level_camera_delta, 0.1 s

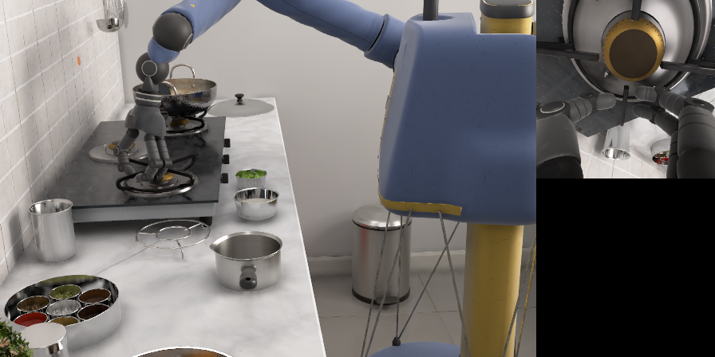R -328 545 1633, -19 97 -16, 78 5 -62, 26, tips 0 -26 159, 15 22 159, -15 22 160. Base. Camera 658, -1 32 95, 100 4 0

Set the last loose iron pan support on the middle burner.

R500500500500500500502t500500500i500502501m500503500 B500500500
